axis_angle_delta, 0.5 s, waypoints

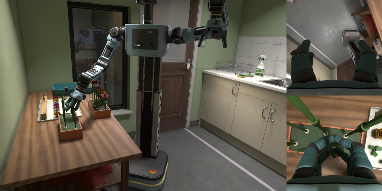R 555 -352 120, 37 -34 -86, -67 -75 0, 0, tips 19 -6 131, 19 7 130, -19 9 132, -19 -9 132. L 406 450 547, 0 0 -100, 0 -100 0, 112, tips 19 66 131, 19 -66 131, -19 -66 131, -19 66 131. Base. Camera 1543 379 578, -93 -24 -29, -26 96 3

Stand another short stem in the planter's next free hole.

right position: 0.0 0.0 0.0; gripper: 2.1; thumb: 0.0 -1.2 0.0; index: 0.0 1.1 0.1; middle: 0.0 1.0 -0.1; ring: 0.0 -1.0 0.0
left position: 0.0 0.0 0.0
base: 0.0 0.0 0.0
